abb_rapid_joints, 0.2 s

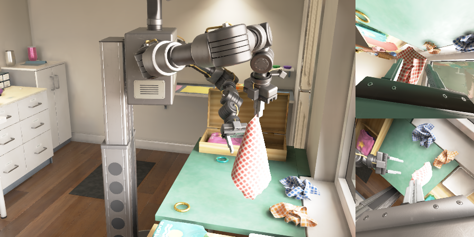R joints 111 54 -99 127 -71 16 -52, 442 -260 377, 6 30 -95, 63 -75 -19, 2. L joints 59 19 -99 109 -15 -27 66, 407 -121 178, 17 -82 -55, 98 21 -1, 61. Torso joints 801. Base. Camera 209 -1473 742, -4 95 -31, 100 4 1
T_ROB_R: MoveAbsJ [111.5,54.3,-99.3,126.6,-71.0,16.2,-52.5], vmax, fine, tool0;
T_ROB_R: g_MoveTo 1.8;
T_ROB_L: MoveAbsJ [58.6,18.5,-98.5,109.0,-15.3,-27.0,65.6], vmax, fine, tool0;
T_ROB_L: g_MoveTo 60.5;
Set_torso [800.9];
Set_base [0.0,0.0,0.0];

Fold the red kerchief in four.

T_ROB_R: MoveAbsJ [111.3,54.9,-99.0,126.6,-70.6,16.3,-44.8], vmax, fine, tool0;
T_ROB_R: g_MoveTo 3.3;
T_ROB_L: MoveAbsJ [56.5,18.4,-98.2,111.0,-12.9,-32.1,64.3], vmax, fine, tool0;
Set_base [-0.2,0.0,0.0];
